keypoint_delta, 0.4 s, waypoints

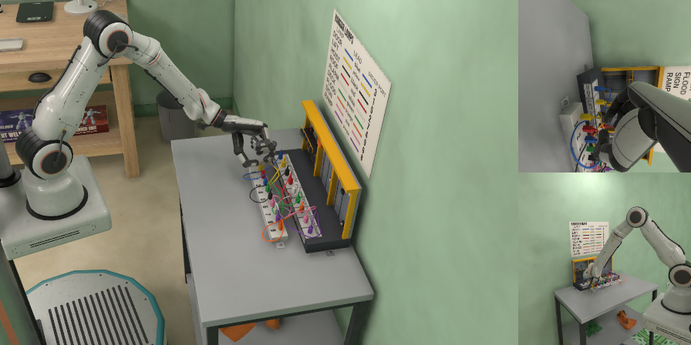R 61 1154 1380, 41 66 -63, 88 -10 47, 4, tips 24 48 153, 25 86 155, 9 61 102, -14 57 91, -30 56 83. Base. Camera 2033, 3 65 76, 100 -4 0

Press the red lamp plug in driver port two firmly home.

R463440470487501496498503501t499495502i499503501m500500503r500500503l500499502 B500500500
